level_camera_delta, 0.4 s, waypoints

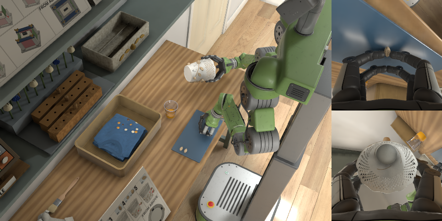R 273 1445 1433, -89 -14 -43, 22 69 -68, 112, tips 18 -65 147, 18 64 147, -18 64 147, -18 -62 147. L 245 1590 1127, -34 94 0, 1 0 -100, 8, tips 18 12 130, 18 -11 131, -18 -6 130, -18 6 129. Base. Camera 1606, 2 78 62, 100 -3 0

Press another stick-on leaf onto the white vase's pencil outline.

R500500500500500500485t499526503i502457501m502457501r502536501 L500495499500500500492t500497499i500506498m500504498r500497499 B500500500
